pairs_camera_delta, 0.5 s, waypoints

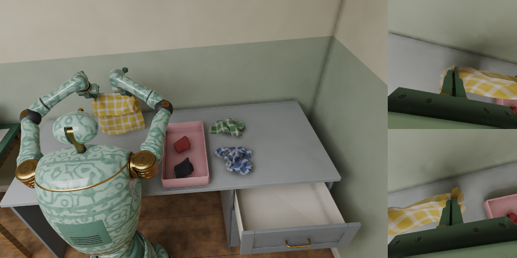R -379 -207 1571, 4 24 97, 100 -8 -2, 2. L -575 -191 1573, 3 24 97, 100 -9 0, 4. Base. Camera 1179, -7 -75 -66

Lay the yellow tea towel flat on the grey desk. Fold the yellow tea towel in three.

R: position x=+1 y=+15 z=+1 rotation rx=-0.1 ry=-0.4 rz=-0.3 grip=-1 | L: position x=+2 y=+15 z=+2 grip=-2 | base forward=+0 left=+0 turn_left=+0.0
